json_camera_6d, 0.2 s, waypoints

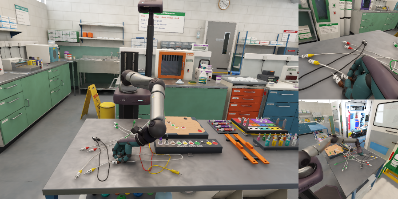R -143 275 801, -42 90 -10, -73 -27 63, 0, tips 18 35 105, 19 56 107, 7 44 68, -10 40 61, -21 40 55. Base. Camera 506, 5 -95 -30
{"arm": {"position": [-0.143, 0.275, 0.801], "rotation": [-0.536, -0.340, -0.772, -0.732, -0.269, 0.626], "gripper": 0.000, "thumb": [0.018, 0.035, 0.105], "index": [0.019, 0.056, 0.107], "middle": [0.007, 0.044, 0.068], "ring": [-0.010, 0.040, 0.061], "little": [-0.021, 0.040, 0.055]}, "base": [0.000, 0.000, 0.000]}

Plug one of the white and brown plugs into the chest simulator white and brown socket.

{"arm": {"position": [-0.143, 0.277, 0.801], "rotation": [-0.537, -0.340, -0.772, -0.731, -0.270, 0.627], "gripper": 0.000, "thumb": [0.019, 0.043, 0.101], "index": [0.020, 0.048, 0.103], "middle": [0.007, 0.044, 0.065], "ring": [-0.010, 0.041, 0.058], "little": [-0.021, 0.040, 0.053]}, "base": [0.000, 0.000, 0.000]}
